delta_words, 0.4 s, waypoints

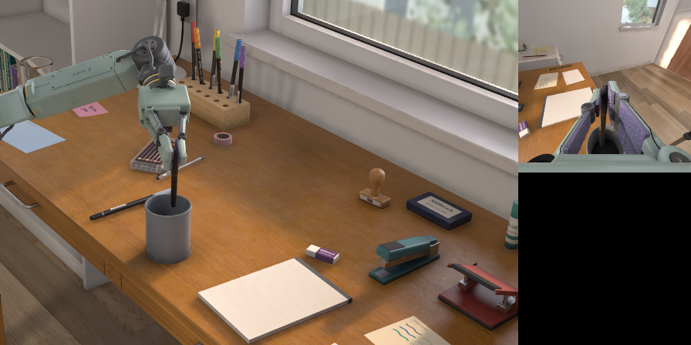R -110 629 1293, 24 33 -91, -97 -2 -26, 10. Camera 838, 2 45 89, 100 -5 0

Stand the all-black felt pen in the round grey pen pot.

R down 68 away 13 tipaway 1 ccw 1 tipleft 2 close 10
